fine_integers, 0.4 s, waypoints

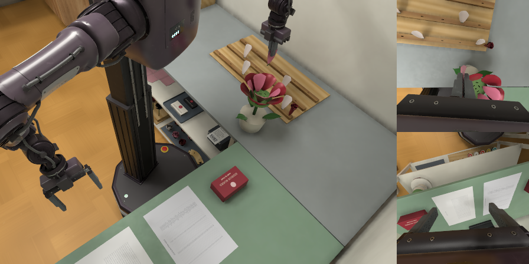R 70 -450 959, 42 0 -91, 42 89 19, 110. L 319 405 1068, 14 1 -99, 93 -35 13, 2. Base. Camera 510 -612 1822, -25 54 -81, 85 52 8
7030,-44980,95894,6495,26381,1395,11000,31926,40464,106848,25203,17436,1915,162,0,0,0

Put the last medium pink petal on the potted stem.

6950,-44895,95851,6528,26359,1393,11000,33735,37468,108848,28307,9847,338,24,-2,1,-10
